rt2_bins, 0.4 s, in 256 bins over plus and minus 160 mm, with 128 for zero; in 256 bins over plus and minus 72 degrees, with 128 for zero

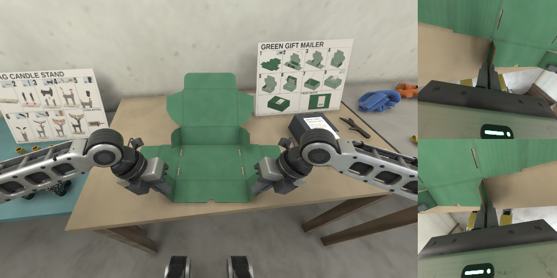R 307 -139 44, -3 39 -92, -1 -92 -39, 2. L 306 126 46, -3 -38 -92, 2 -92 38, 2. Base. Head 0 49. Camera 118 0 485, 66 0 -75, 0 -100 0

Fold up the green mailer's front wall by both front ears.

0 136 115 128 170 149 114 255 136 141 128 86 148 143 255 128 128 128 128 128
